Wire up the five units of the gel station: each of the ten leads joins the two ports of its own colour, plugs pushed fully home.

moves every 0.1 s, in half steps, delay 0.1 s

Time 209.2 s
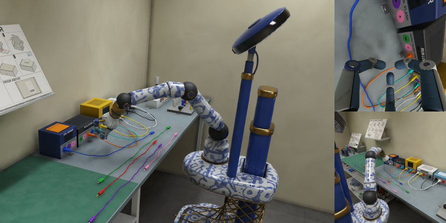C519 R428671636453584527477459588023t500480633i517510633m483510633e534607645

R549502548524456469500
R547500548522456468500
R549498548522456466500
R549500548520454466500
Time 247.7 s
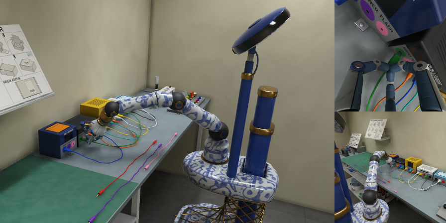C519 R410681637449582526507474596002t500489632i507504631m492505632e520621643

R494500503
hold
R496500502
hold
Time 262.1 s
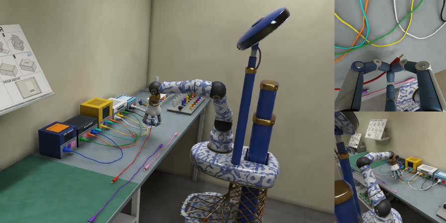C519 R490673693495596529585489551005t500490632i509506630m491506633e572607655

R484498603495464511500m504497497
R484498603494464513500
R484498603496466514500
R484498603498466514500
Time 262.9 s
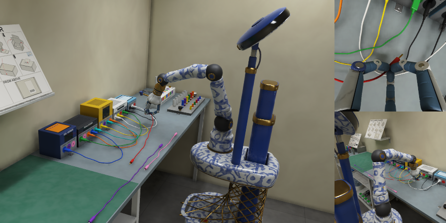C519 R482673738467594512548505588004t500490632i508505630m491506633e571591689

R484498603502468518500
R484498603504468519500
R483500605506468517500
R483500605506468519500
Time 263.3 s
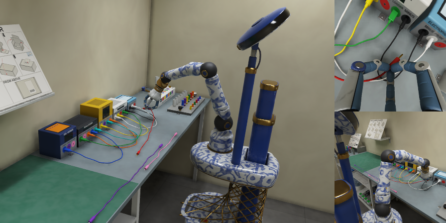C519 R479673757456589506527507596004t500490632i508505630m491506633e565591704

R482504603506468521500
R482510603508470521500e451534571
R480516596508472519500
R476526570506480515500
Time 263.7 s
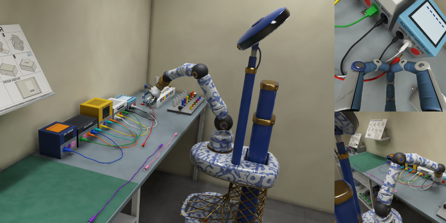C519 R474675783442582497499504600004t500490632i508505630m491506633e555597718

R473532541503490508500
R476526519
R483518508t500503499i500500501
R490510501i501500501m503498498
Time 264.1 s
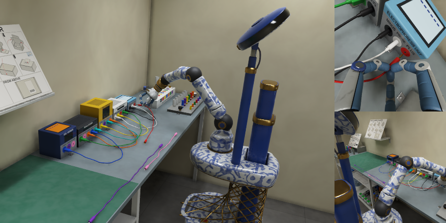C519 R469680791439579494492501600004t500490632i508505630m491506633e548604729

R494504499
hold
Rm503497497
hold
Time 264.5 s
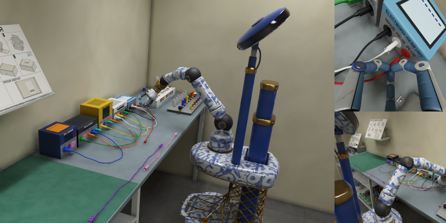C519 R468681791438579494492501600004t500491633i509505631m491506633e546605729

hold
hold
R500500502502500502500
R500500502502498504500
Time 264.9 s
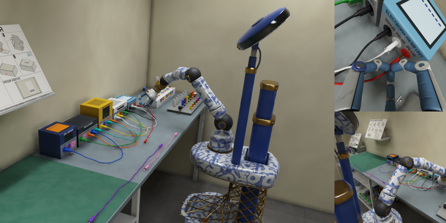C519 R468681791438578494492501600004t500491633i509505631m491506633e546605729

R500498502499498506500
R498498504499500506500
R496500503
R494500503
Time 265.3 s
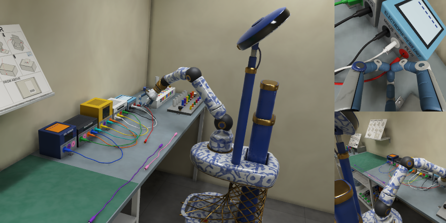C519 R467681792435576494492500600004t500491633i509505631m491506633e547605730

R492498503
R492500501
R496500502
hold
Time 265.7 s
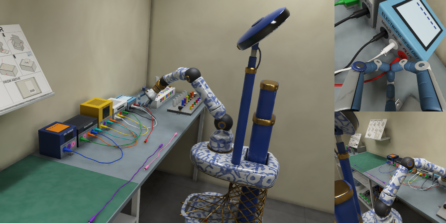C519 R466681792435576494492501600004t500491633i509505631m491506633e546606730

R500500500
hold
hold
hold
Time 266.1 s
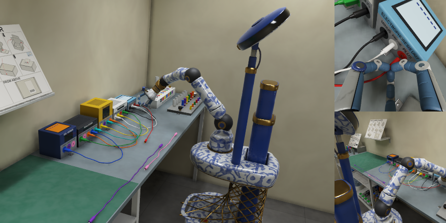C519 R466681793435576494492501600004t500491633i509505631m491506633e546606731

R494500501
R489500505502500502500
R485500506
R485498504i499500500m504497497
R490500503t500504498m505497497
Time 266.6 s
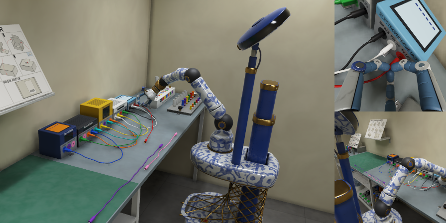C519 R464681793435576495492500600005t500490633i509505631m490506633e545607731

R494498501500500502500
hold
R496500502
hold
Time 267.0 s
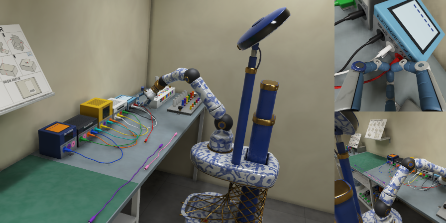C519 R463681793434575494491500600005t500490633i508505631m490506633e545608731

hold
hold
hold
R492500503t500506496i497498498m508495495
R487500505t500513490i488493490m517490486
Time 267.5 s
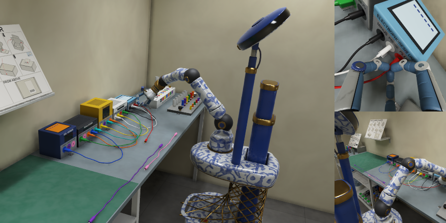C519 R463681793434575494491500600005t500490633i508505631m490506633e545608732

R483500504t500520483i480489480m525485475
R479500506t500523479i480489478m528483468
R479500508t500523480i482489480m528483469
R479498508
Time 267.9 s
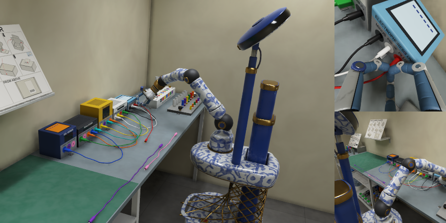C519 R462681794435575494491500600000t500490632i502502627m490506632e544609732

Ri484490482
hold
hold
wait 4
R490498503t500521483i488492486m526485474
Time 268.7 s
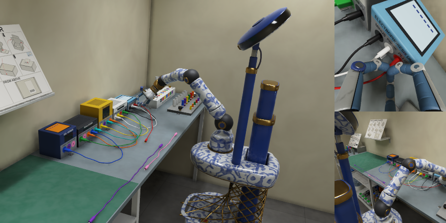C519 R462681794435576494491500600000t500490632i500501626m490506632e544609732

R500498500t500516489i491494491m520488483
R502498500t500505496i497498497m508495495
R500498500t500497500i506503502m498500500
Rt500496500i509504504m497500500
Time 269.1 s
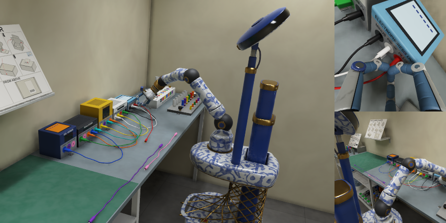C519 R462681794434575495492500600000t500489633i501502627m491507633e545608732

Ri509505505
hold
Rt500498500i505503503m498501500
R504500498
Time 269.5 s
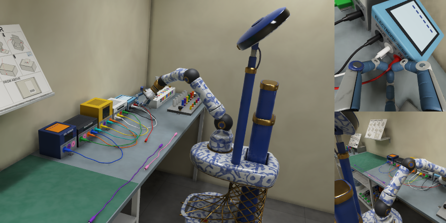C519 R462681794434575494491500600011t500486633i510506631m488507633e545608732

R506500497t500498500i503502501m498501500
R508498497t500498500i502501500
R508496497t500498500i502501500m498501500
R512478499t500496500i504502500m497502500
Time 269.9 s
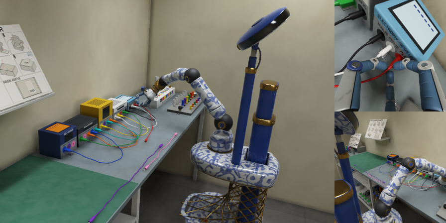C519 R464681793434575494491500600016t500484633i514508632m486508633e545607731

R515460496498500498500
R516460464495500491500m498501500e514478469
R515468429491500487500e518472452
R515480409490500485500e522470448
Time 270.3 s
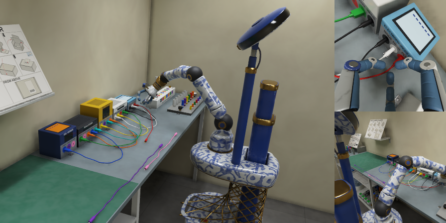C519 R467674788437577493492503600023t500480633i517510633m483510633e548603728

R515490405488502484500
R516496403488502484500
R515500405488500484500
R513500405488500482500
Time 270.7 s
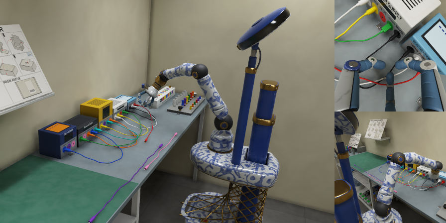C519 R470672766446583487494512599024t500480633i517510633m483510633e555597717

R514498403488500482500
R516498403488500484500
R515500405488500484500
R515500405488500482500
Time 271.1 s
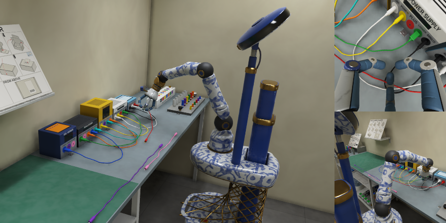C519 R473672748454587480496520598024t500480633i517510633m483510633e561593709

R513498405490500483500e518492470
R515500405490502485500e515494472
R515500405488502484500
R515498407488500482500
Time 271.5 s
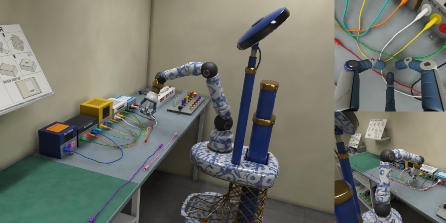C519 R477672723466590473501529596024t500480633i517510633m483510633e566591703

R513498405490500483500
R513500405490500485500
R515500405490502485500
R515502405490502483500
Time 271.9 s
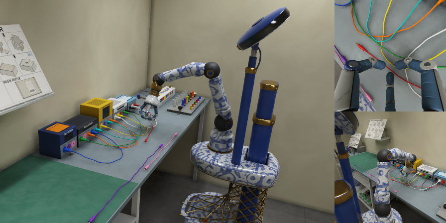C519 R480672705476591467505535593024t500480633i517510633m483510633e569590699

R515506407490500483500
R513522411488500484500
R512534419490502485500
R509544441493502487500
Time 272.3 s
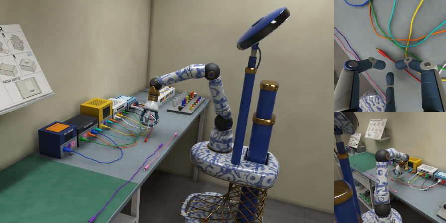C519 R484676681488591460512542590024t500480633i517510633m483510633e568591695

R506546466495500493500
R504536486
R500522496
R500514500
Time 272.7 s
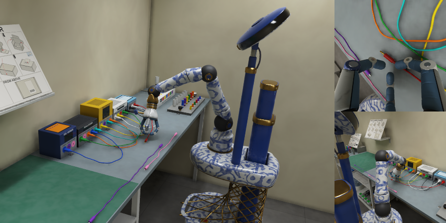C519 R485684674493590457514544589024t500480633i517510633m483510633e563593691

hold
hold
hold
R500500500
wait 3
R497506496
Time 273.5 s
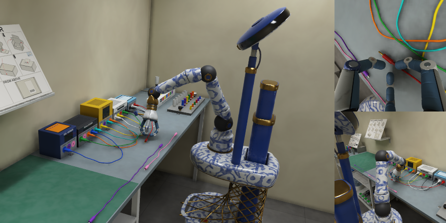C519 R485686674492590457514544589024t500480633i517510633m483510633e563593691

R495514491498500498500
R495520491e486510484
R497520494
R498516496500502500500
